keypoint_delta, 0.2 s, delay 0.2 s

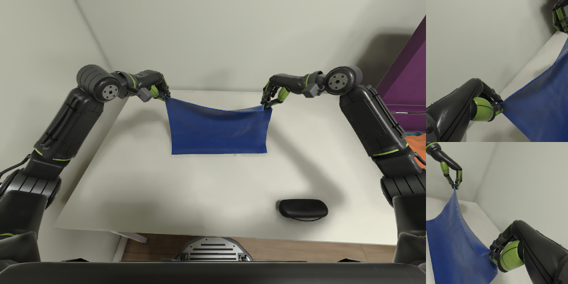R 185 362 468, -35 92 16, -55 -34 76, 0, tips 16 31 124, 22 47 125, 5 45 125, -12 47 122, -28 49 109. L -172 350 475, 17 93 33, -39 37 -84, 0, tips 16 -42 125, 22 -57 127, 4 -44 124, -12 -47 122, -28 -49 109. Base. Head 0 52. Camera 585, 0 79 62, 100 0 0

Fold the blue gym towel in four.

R500463470501500500501500500t503536483i496480489m501491494r500501500l500500500 L499463471501500499501500499t504462477i496527487m501508495r500499500l500500500 E499500
